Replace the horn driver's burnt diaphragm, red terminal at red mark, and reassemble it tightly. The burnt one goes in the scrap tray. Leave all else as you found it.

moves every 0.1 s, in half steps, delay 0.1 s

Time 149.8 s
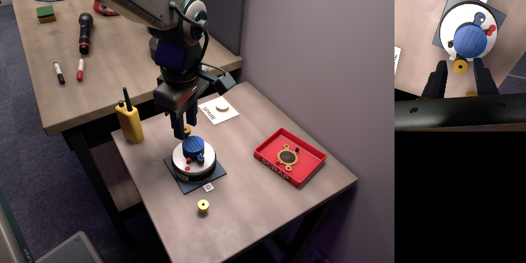C546 R493600352500600500448500414034e452490295

R515476441500504500500
R522496418500504500500
R523514408500504500500
R526526404500504500500
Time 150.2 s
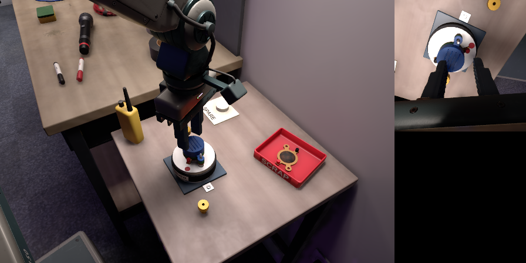C546 R497597338500600500446500416034e447487288

R525534408500504500500
R521544426500504500500
R514552447
R508546471
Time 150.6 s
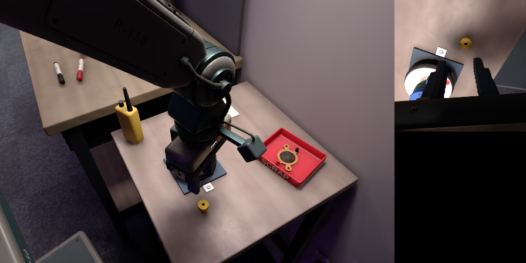C546 R501605321500600500444500417034e448488280

R503534488
R500518498
hold
hold
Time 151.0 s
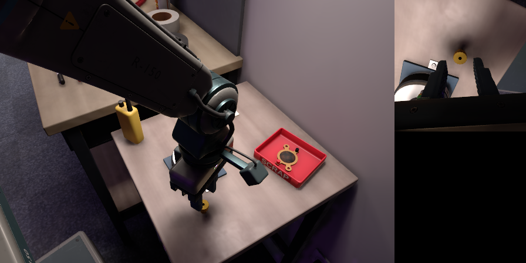C546 R502611318500600500444500417034e452491279

hold
R498512500
R498522502
R500530502
R500530500500502500500
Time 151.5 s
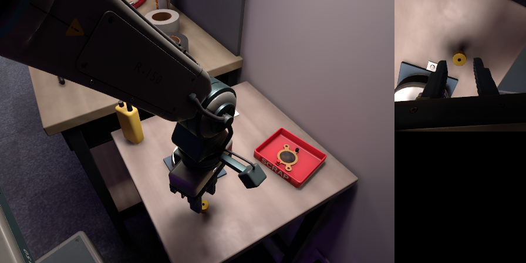C546 R502613318500600500444500417034e454492280

R500526500
R500518500
R500508500
hold
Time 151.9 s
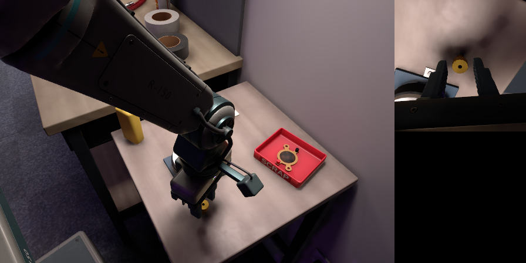C546 R502619318500600500443500418034e457495281

hold
R500500500500500500466
hold
hold
